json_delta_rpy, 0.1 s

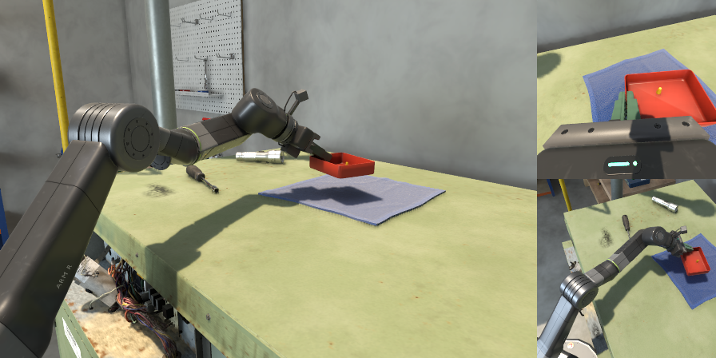R 494 730 1238, 71 45 -55, 53 -85 0, 2. Camera 470 -278 1437, -11 96 -25, 99 11 -1

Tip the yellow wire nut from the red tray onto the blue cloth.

{"arm": {"position": {"x": -0.8, "y": -0.3, "z": -0.2}, "grip": 0.00}}
